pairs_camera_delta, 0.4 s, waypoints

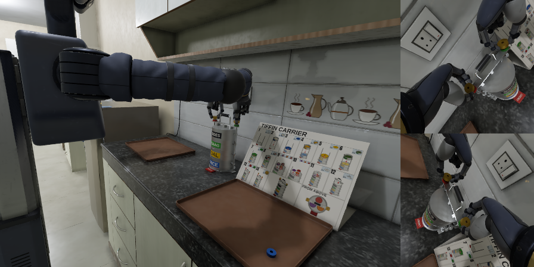R 173 -61 961, -3 97 23, 20 -22 96, 19, tips 14 29 124, 24 63 125, 6 64 125, -10 40 61, -21 41 55. L 78 -93 1081, -4 97 24, -96 2 -27, 19, tips 16 -30 124, 24 -65 125, 6 -63 125, -10 -40 60, -21 -40 55. Base. Camera 426, 4 -97 -23

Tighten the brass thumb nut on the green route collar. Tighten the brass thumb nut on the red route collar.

R: position x=-1 y=+1 z=+0 rotation rx=-1.6 ry=+39.3 rz=+9.6 grip=-15 thumb thumb_x=+2 thumb_y=+18 thumb_z=-6 index index_x=-1 index_y=-7 index_z=-2 middle middle_x=+0 middle_y=-10 middle_z=-4 ring ring_x=+0 ring_y=+1 ring_z=-3 little little_x=+0 little_y=+0 little_z=-3 | L: position x=+2 y=-1 z=+1 rotation rx=-1.6 ry=+25.5 rz=+6.0 grip=-15 thumb thumb_x=+1 thumb_y=-16 thumb_z=-5 index index_x=-2 index_y=+11 index_z=-3 middle middle_x=+0 middle_y=+7 middle_z=-3 ring ring_x=+0 ring_y=-1 ring_z=-3 little little_x=+0 little_y=-1 little_z=-2 | base forward=+0 left=+0 turn_left=+0.0
